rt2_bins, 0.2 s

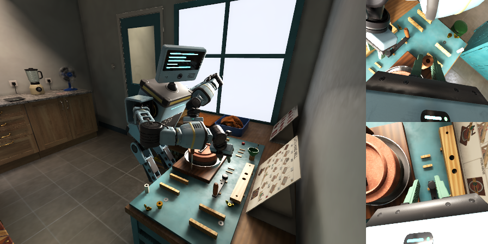R 581 -152 135, 11 47 -88, 99 -1 12, 38. L 415 -223 245, 33 -58 -74, -87 -50 0, 22. Base. Camera 800 -944 651, -49 79 -35, 85 53 1

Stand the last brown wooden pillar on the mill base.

0 128 128 128 128 128 128 168 128 128 125 128 128 128 254 128 128 128
